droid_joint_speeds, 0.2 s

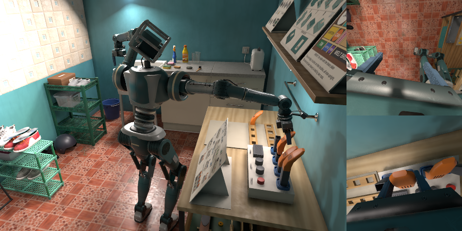R joints 63 118 -91 55 -67 63 10, 56 -841 210, 7 -25 -96, -97 -26 0, 53. L joints 147 -10 110 101 35 78 106, 314 474 412, 0 0 -100, 0 -100 0, 110. Torso joints 393. Base. Camera -1168 -870 870, 78 46 -43, 49 -87 -3

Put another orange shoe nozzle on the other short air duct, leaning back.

[0.02, -0.02, -0.07, 0.02, 0.00, -0.06, 0.02, 0.61, 0.00, 0.00, 0.00, 0.00, 0.00, 0.00, 0.00, 0.00, 0.000, 0.000, 0.000, 0.00]
